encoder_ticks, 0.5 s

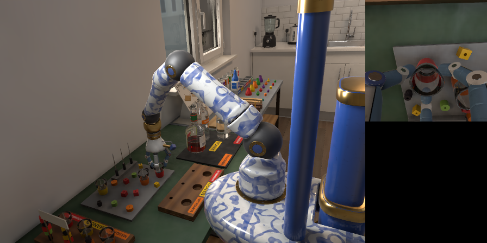R joints 1 45 -16 98 17 40 -85, 537 -105 63, 0 -1 -100, 51 86 0, 41, tips 0 -27 146, 26 15 146, -25 15 146. Torso joints 535. Base. Camera -103 709 707, 48 -79 -39, -87 -48 -9
2055,2555,1868,3164,2241,2499,1083,41,0,-27,146,26,15,146,-25,15,146,535,0,0,2048

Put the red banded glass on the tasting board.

2087,2429,1847,3324,2228,2464,1016,26,0,-18,143,14,8,142,-14,9,142,535,0,0,2048
